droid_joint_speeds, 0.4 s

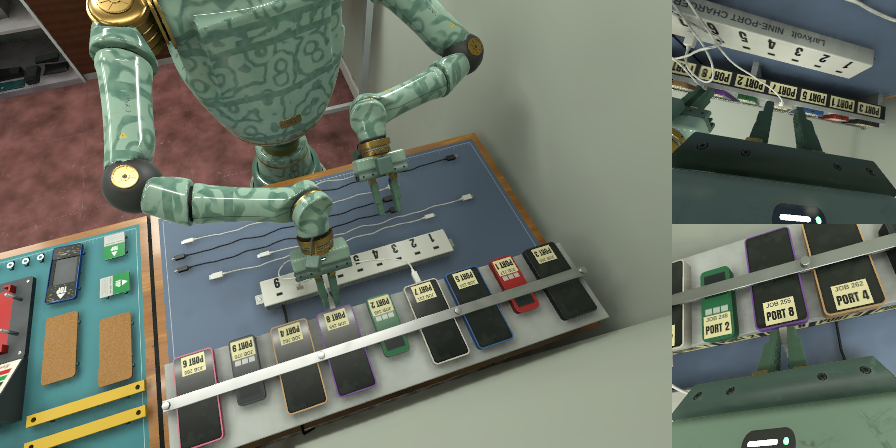R joints 77 24 -95 90 57 -87 -65, 595 -117 128, 64 -12 -76, -19 -98 0, 11. L joints 58 37 -86 124 30 -93 108, 480 92 157, 80 -15 -58, 18 98 0, 29. Torso joints 389. Base. Camera 781 -194 832, -42 21 -88, 47 88 -1

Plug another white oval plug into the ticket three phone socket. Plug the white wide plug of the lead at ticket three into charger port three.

[0.01, 0.00, 0.00, -0.01, 0.03, 0.01, -0.04, 0.77, 0.00, 0.00, 0.00, 0.00, 0.00, 0.00, 0.00, 0.74, 0.000, 0.001, 0.000, 0.001]
